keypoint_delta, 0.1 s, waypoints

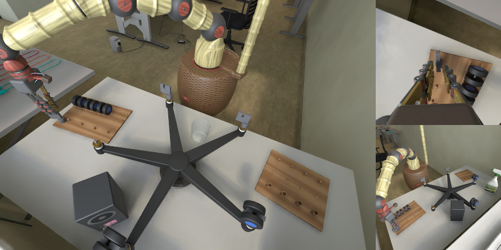R -580 575 534, 1 100 0, 4 0 100, 22. Base. Camera 679, 4 78 63, 100 -6 0

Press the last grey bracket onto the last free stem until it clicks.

R501519500499500501499500501 B500499500
